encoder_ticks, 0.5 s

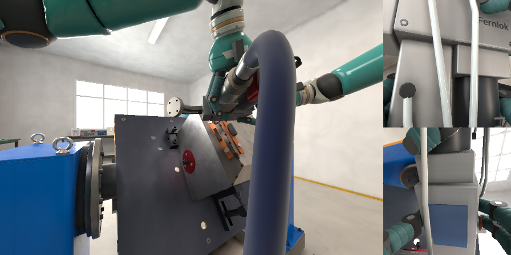R joints 112 66 -114 74 23 59 82, 586 -120 1152, 12 97 -23, 14 21 97, 54, tips 0 -29 146, 12 39 146, -12 45 147. L joints 109 31 -59 91 -101 88 -1, 502 -88 1141, 41 -25 -88, 5 -96 29, 71, tips 0 51 144, 12 -38 146, -12 -35 145. Torso joints 473. Base. Head 3 0. Camera 199 4 1098, 100 5 0, 5 -100 0
3322,2798,756,2891,2312,2718,2984,54,0,-29,146,12,39,146,-12,45,147,3283,2402,1378,3078,894,3053,2037,71,0,51,144,12,-38,146,-12,-35,145,473,0,0,2048,2081,2047

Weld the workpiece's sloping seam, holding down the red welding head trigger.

3325,2806,735,2913,2329,2712,2958,39,0,-3,137,12,15,141,-12,28,146,3285,2395,1374,3086,891,3059,2051,56,0,23,142,12,-16,142,-12,-15,142,474,0,0,2048,2081,2047
